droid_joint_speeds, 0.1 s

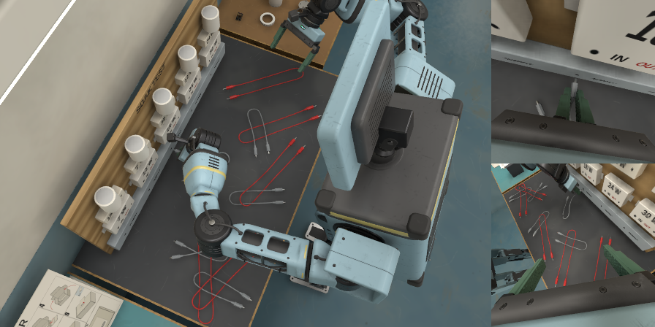R joints 41 75 -2 123 108 -80 -28, 400 -312 292, 25 57 -78, 92 -40 0, 110. L joints 102 12 -103 76 55 -63 77, 626 35 73, 50 -1 -86, 0 -100 1, 11. Torso joints 459. Base. Camera 219 489 1446, 13 -34 -93, -92 -39 1

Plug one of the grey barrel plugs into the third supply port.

[-0.01, 0.00, 0.00, 0.00, 0.00, 0.00, 0.00, 0.00, -0.01, -0.03, 0.01, -0.08, 0.02, 0.03, -0.06, 1.00, 0.000, 0.000, 0.000, 0.00]
